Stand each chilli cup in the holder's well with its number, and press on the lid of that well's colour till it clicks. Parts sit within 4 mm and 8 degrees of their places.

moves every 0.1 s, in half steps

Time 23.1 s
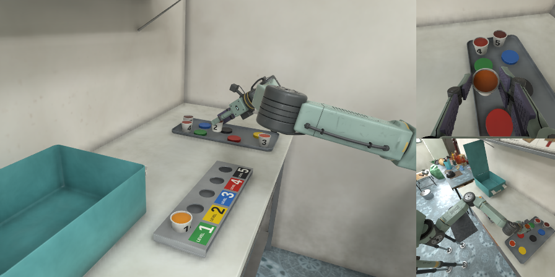C522 R519593530435563543556500583047e547545413

R487464416500490500500
R487486400500488500500
R486500395500488500500e501486415
R485502394500486500500e505486414
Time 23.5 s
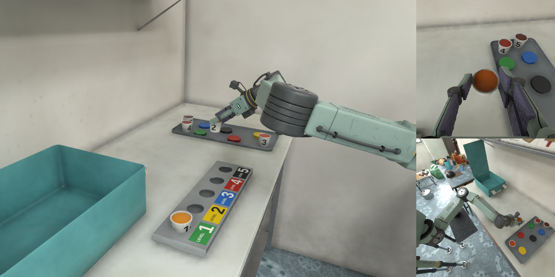C522 R516586508432562538548500588047e546541396

R485502394500486500500e510490414
R485502394500486500500e514492413
R485502394499486498500
R484502392499486498500
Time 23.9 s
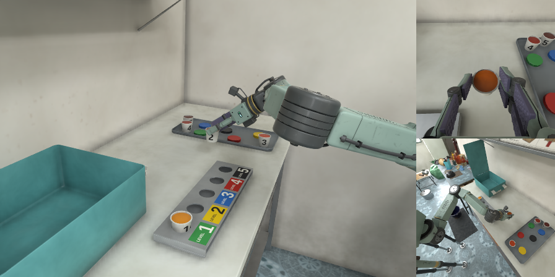C522 R513586485428562531539500592047e549539377

R485502394500486500500
R485502394500486500500
R487500393500486500500e541492415
R487500393500486500500
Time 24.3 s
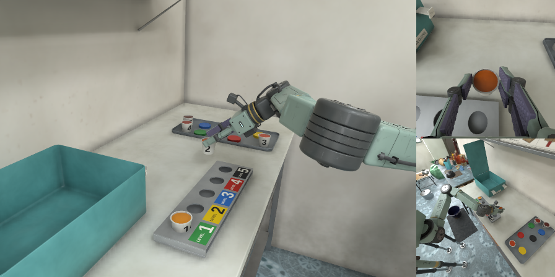C522 R511587465426562525531499595047e557539357

R485500394497486499500
R485502394497486499500
R485502394500486500500
R485500394500486500500e562502430
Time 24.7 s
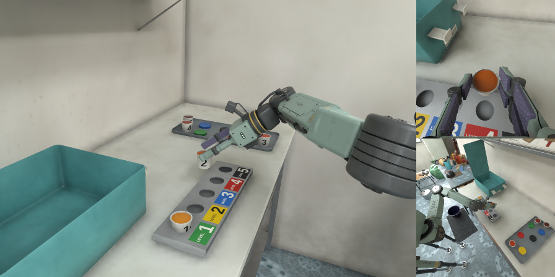C522 R507587438423562516520500598047e569540340

R487500393500486500500e567498434
R488500394500486500500
R486504395500486500500
R486510402499486498500
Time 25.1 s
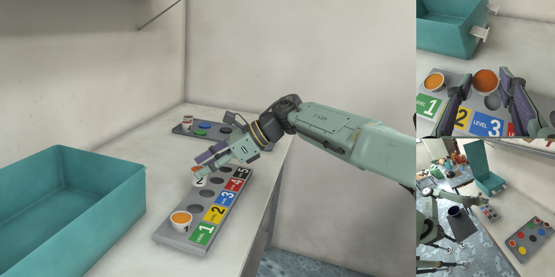C522 R504587415422562508510499600047e584541326

R491528430499490498500
R496542460
R498530485
Re502502499
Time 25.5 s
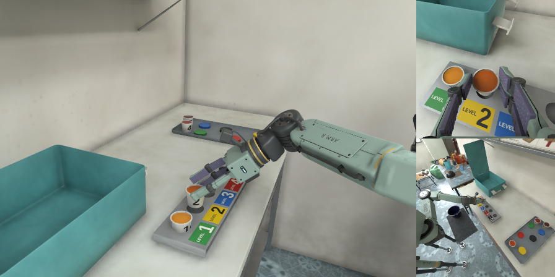C522 R503593405422563505506500600047e590546321

R500500500
hold
R500504500
R500518500500498500500
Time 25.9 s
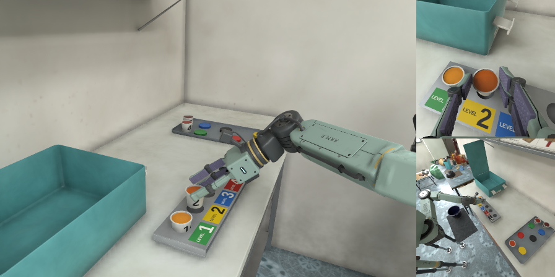C522 R503594404422563504506500600047e590545321

R501532502
R501534502
R500526500e496512500
R500514500e499506498
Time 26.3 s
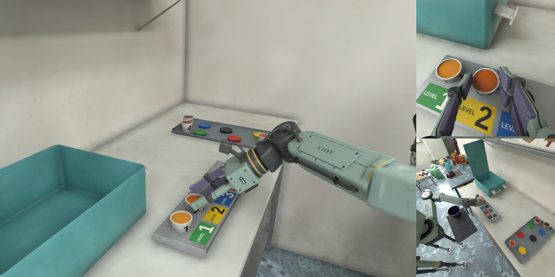C522 R503600405422563504505500600047e588549321

hold
R502504499500500500500
hold
hold
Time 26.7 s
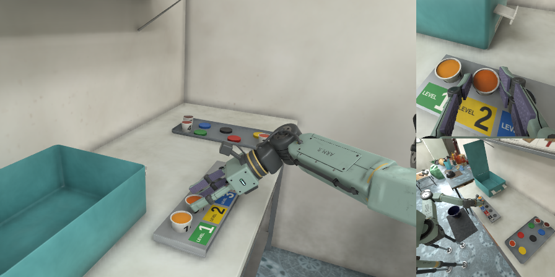C522 R503600405422562504505500600047e588550321

R500504500499500498510
hold
hold
hold
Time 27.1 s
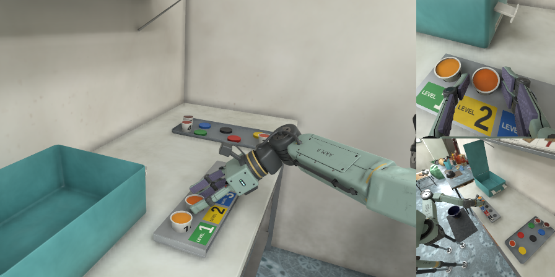C522 R503601405422562504505500600057e588550321

R500492500
R502468503
R506444513500502500500e503462505
R519448545500508500500e486460518
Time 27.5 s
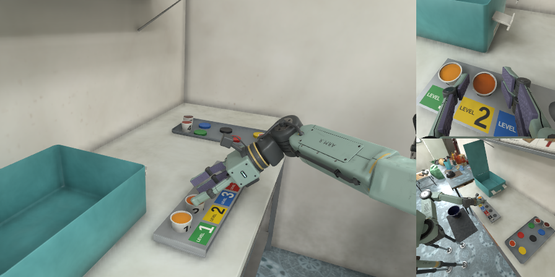C522 R504594406422562504505500600057e589546321

R531466580500514500500e464472530
R540486598500518500500e450484541
R543496603499518498500e442490546
R546500603499518498500e439494553
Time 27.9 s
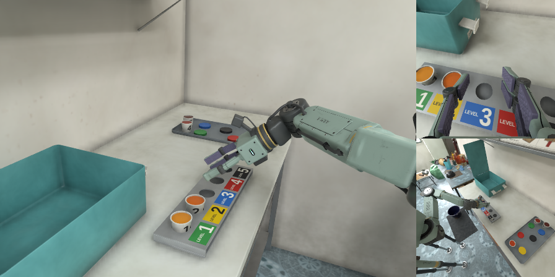C522 R512590425423563513517500598057e579541330

R545500602500518500500e441494556
R547500601500518500500e441492560
R549500601502520499500e445492570
R551502600502518499500
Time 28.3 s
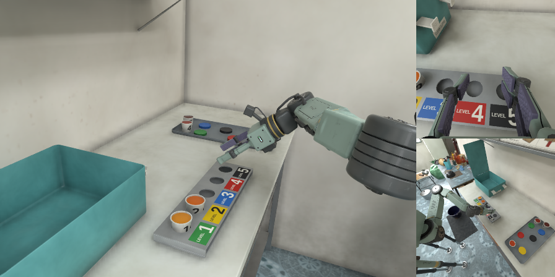C522 R522590448426563524531500595057e566539344

R550500599499518498500
R552500597499520498500
R553500596502518499503e459494585
R553500596500518500500e462492590
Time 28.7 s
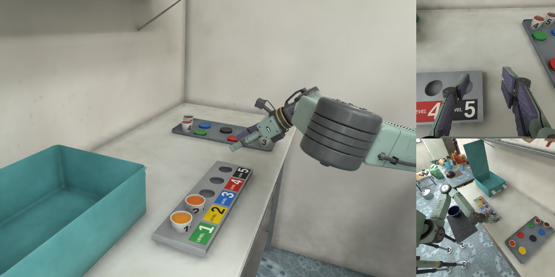C522 R534590469430564533543500590058e555539362

R554500598500520500500e469496593
R557500594499518498500e473498592
R557500592499518498500e479500591
R559500595502520499500e486500594
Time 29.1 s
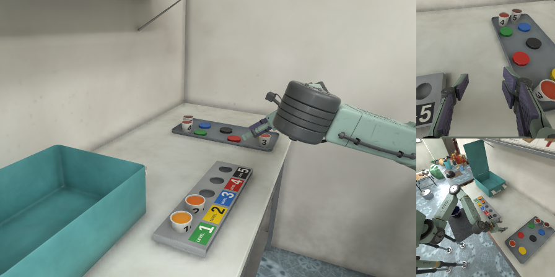C522 R546590491436564542556501583060e548538383

R558500593502518499500
R560500592502518499500
R561504589500518500500
R549514571500514500500
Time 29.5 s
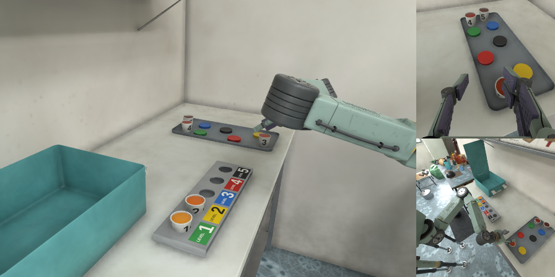C522 R559590511442565550566500575060e547539404

R534522550500512500500
R516516525
hold
hold
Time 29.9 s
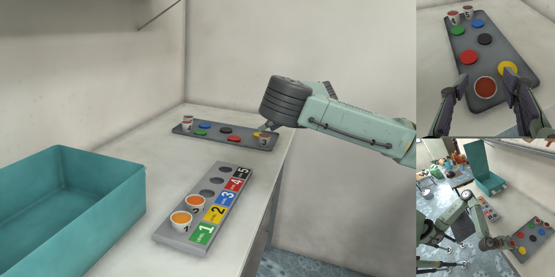C522 R564593518445565553570501572060e547541411

hold
R501522497
R502540499502500499500e497516502
R502538499
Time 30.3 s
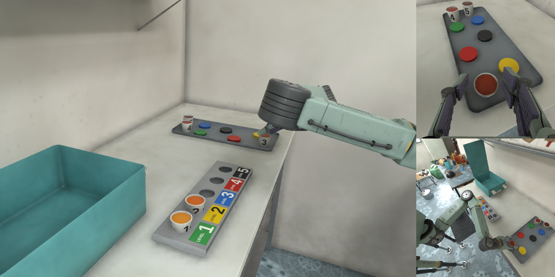C522 R564598518445564553570500572060e547543412

R502528499
R502516499
hold
hold
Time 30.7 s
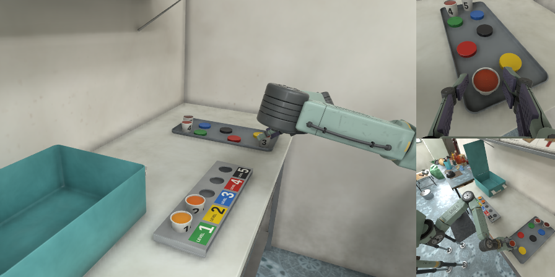C522 R564602518445564554570500572060e547545412

R500500500500500500485
hold
hold
hold
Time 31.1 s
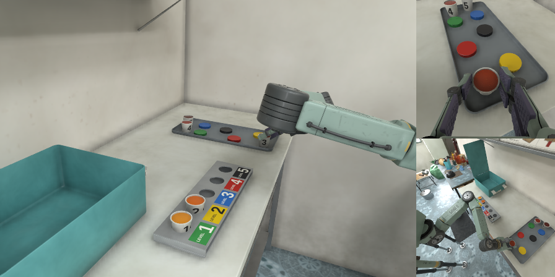C522 R564602518445564554570500572047e547545412

hold
hold
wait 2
R498466501
R495436496
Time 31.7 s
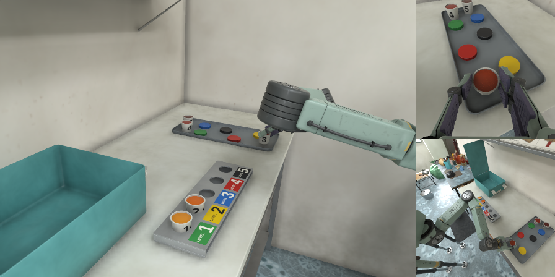C522 R564597518445564554570500572046e547543411

R484430470500496500500
R468444442500492500500
R455468420500488500500e502476414
R447490408500486500500
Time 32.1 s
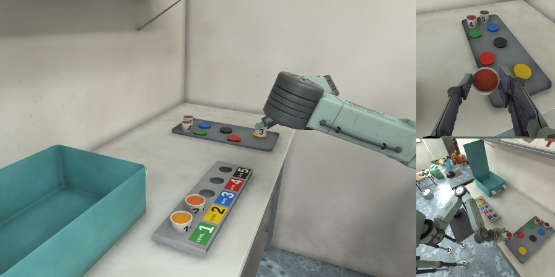C522 R556587504442564550565500576046e548537398

R445500405500486500500
R445500405500484500500
R445500405498484501500
R446502402498484501500e528500398
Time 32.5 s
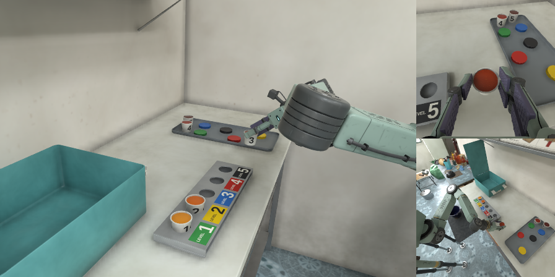C522 R544587482437564543556500583046e550538375

R446502402500486500500e538500396
R445500405499486498500
R445500405499484498500
R447500404500484500500
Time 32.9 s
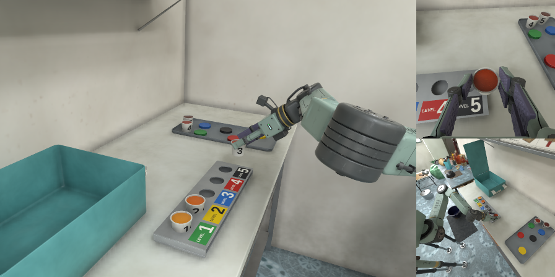C522 R533587463433565536547499588046e560539352

R447500404498486501500
R445500400498486501500e563508420
R446500402500484500500e564506429
R448502405500484500500e561510438
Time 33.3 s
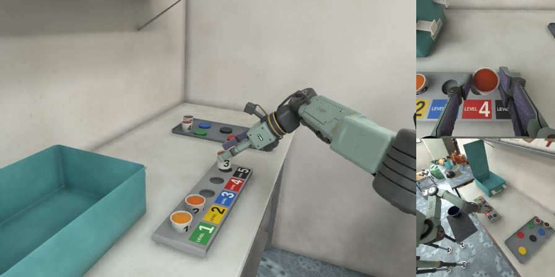C522 R520587439429565528536500593046e573542334

R446504406500486500500e559514447
R448508410500486500500e554514454
R461526430498488501500
R477542460
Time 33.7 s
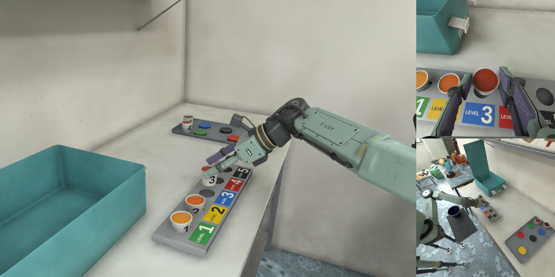C522 R511591422427565521528500596046e584546324

R493532485500498500500
R500510496
hold
hold
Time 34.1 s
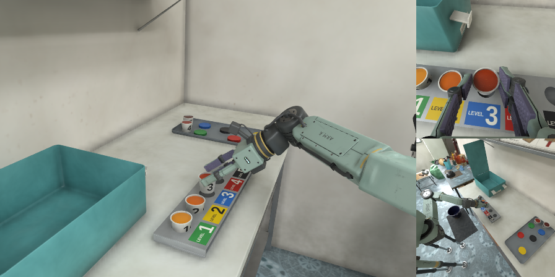C522 R510594421427565521527500596046e585549323

R499516503
R500532504
R501534502
R502526499
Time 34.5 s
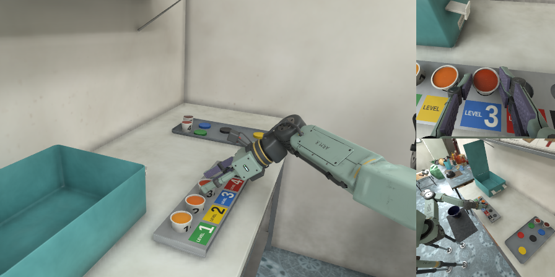C522 R510600421427565521527500596046e584552323

R502514499
hold
hold
R501502502500500500510
hold
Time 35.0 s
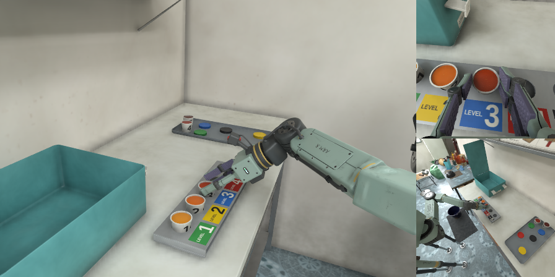C522 R510601421427565521527500596046e584554323

hold
hold
hold
hold
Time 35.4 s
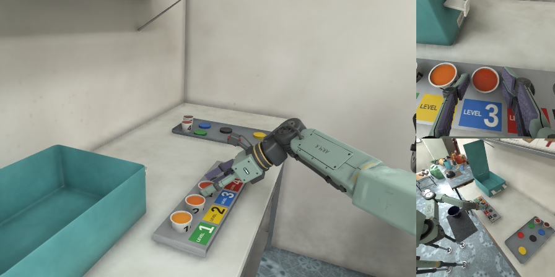C522 R510601422427565521527500596057e584554323

R498484501
R498458501e504464502
R497444518500502500500
R491446550500504500500
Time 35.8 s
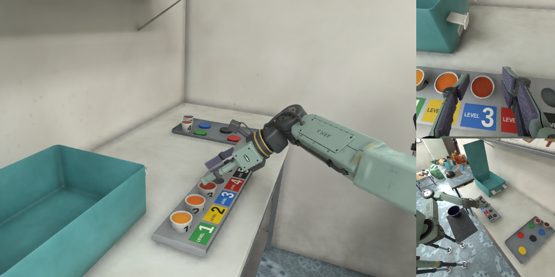C522 R510593423427565521528500596057e583548324

R483462579500508500500
R482482596501510502500
R483496598501510502500e431492571
R483500601501510502500
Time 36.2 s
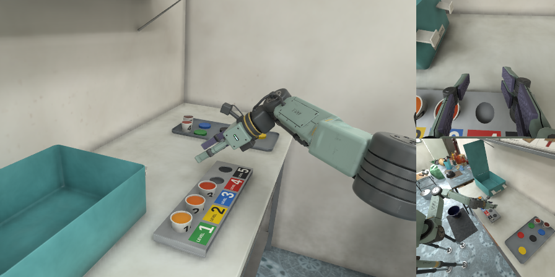C522 R506588443428564526534500594057e569545338

R483500601501510502500
R482500603501510502500
R482500599501510502500
R483500601501510502500
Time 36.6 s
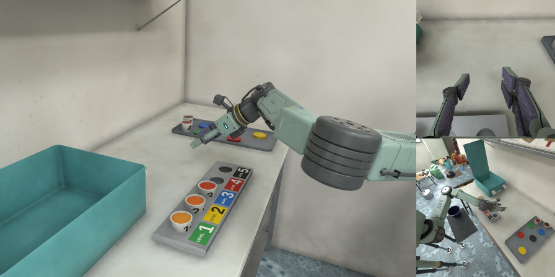C522 R502588468430564533542500591057e556545356

R483502601501510502500e462502583
R482500599501510502500e468500581
R482498599501510502500e473506581
R483500601501512502500e477510580
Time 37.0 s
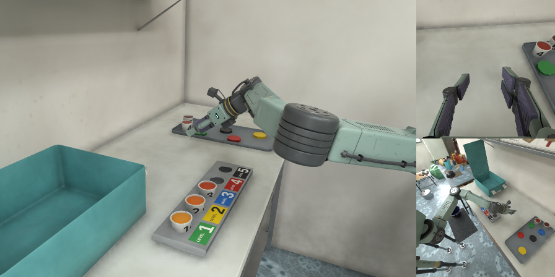C522 R498588491432563538549500587057e548546375

R483502601501512502503e483508582
R483500598501510502500
R482498599501510502500
R480500600501510502500
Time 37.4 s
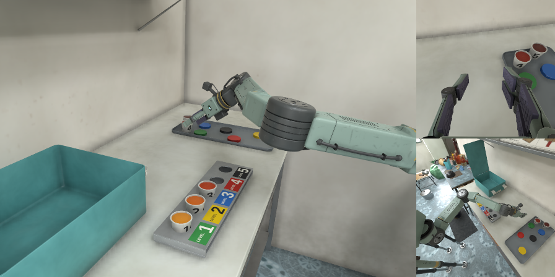C522 R494588513435563543555500583060e545548394

R481502602502510503500
R481500602502512503500
R482502599501510502500
R481504597503510501500
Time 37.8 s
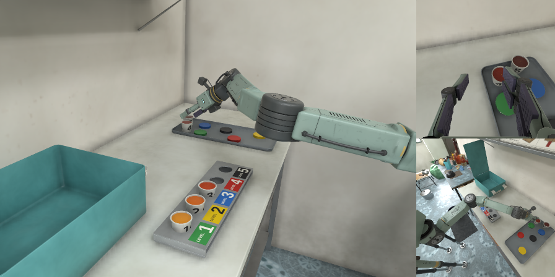C522 R490589536438562548561500579060e546551415

R484514583503508501500
R488528557501506502500
R491526531
R495514510501502502500
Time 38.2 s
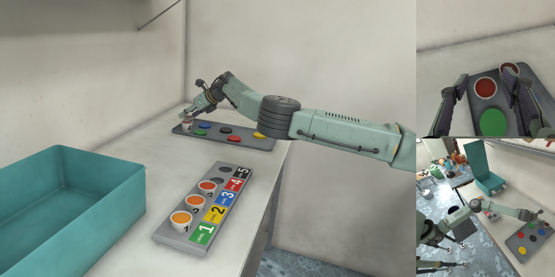C522 R488593547440562551564500576060e550555428

hold
hold
hold
hold
R499522498
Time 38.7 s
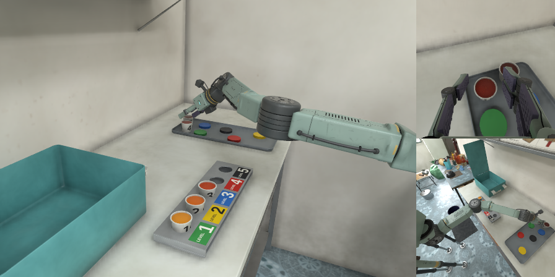C522 R488593547440561551565500576060e549556428

R501540497
R502542499
R500528500501500502500
R500514500
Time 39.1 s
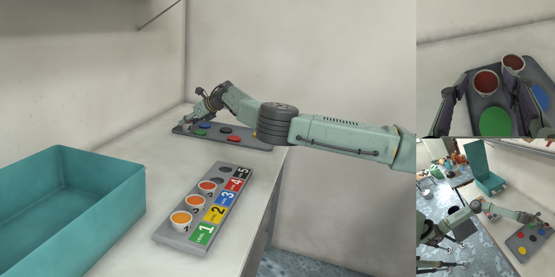C522 R488600546440561551565500576060e549560428

hold
hold
R502500499500500500486
hold
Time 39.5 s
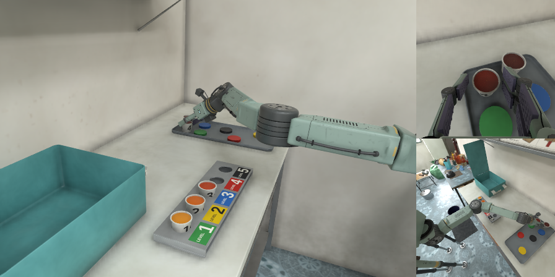C522 R488602546439561552565500576058e549560428

hold
hold
hold
hold
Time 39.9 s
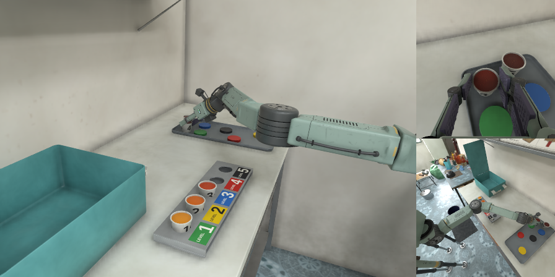C522 R488602546439561552565500576046e549560428

R500470500500500500497
R501442497500500500496
R507428474500500500508e494454471
R515438448500498500500
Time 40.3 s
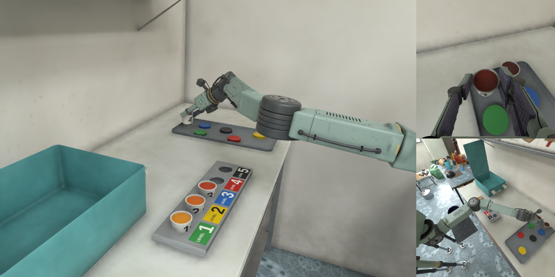C522 R489590542439560551564500577046e548554425

R518462423500496500500
R523488408499494498500
R524500400499494498500
R526500399499494498500
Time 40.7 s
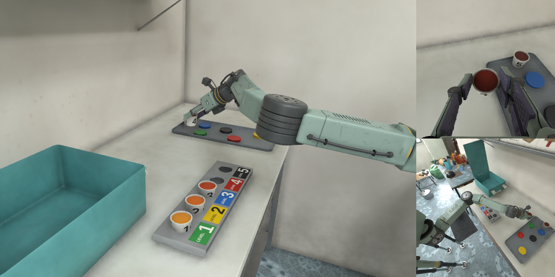C522 R495587522437560549561500579046e545549405

R526502399
R526502401500496500500e506488404
R526502399500494500500e512488405
R527502400499494498500e516490409
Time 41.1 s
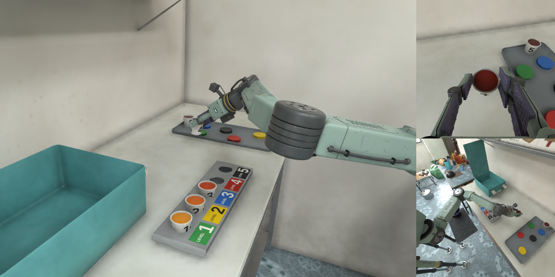C522 R501587500435560547559500581046e546547384

R526502399499494498500e522492411
R526500399499494498500e528490409
R526500399500494500500
R524502400500494500500
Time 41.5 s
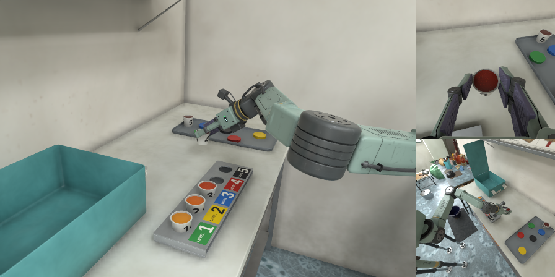C522 R506587478434560544555500583046e552546364

R526502399499494498500
R528500398499494498500
R526500399500494500500e561496412
R524502400500496500500e570498412
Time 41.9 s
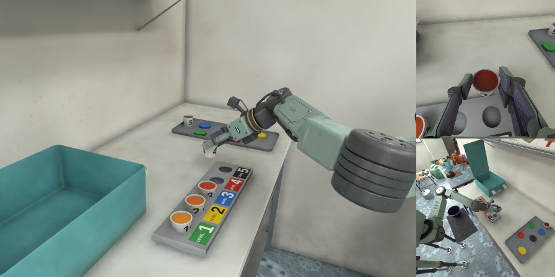C522 R512587456432560541552500586046e564546344

R526506399499496498500e576504414
R526512406499494498500e575508424
R516528436e552520451
R508540464500498500500e528526473
